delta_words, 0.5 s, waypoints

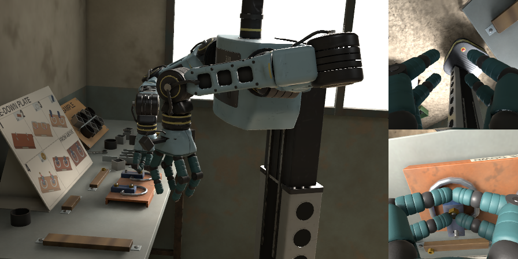R -128 512 1466, 0 100 1, -18 1 -98, 0, tips 19 -7 108, 19 6 107, -19 10 109, -19 -9 109. L -25 375 987, 1 100 -1, -70 1 72, 33, tips 19 25 131, 19 -25 131, -19 -25 131, -19 25 131. Base. Camera 546, 1 24 97, 100 -4 0

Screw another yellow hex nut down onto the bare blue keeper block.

R left 16 near 15 cw 70t500502499i500497498m500494495r500506495 L right 0 open 1t500500500i500500500m500499500r500500500 B500500500
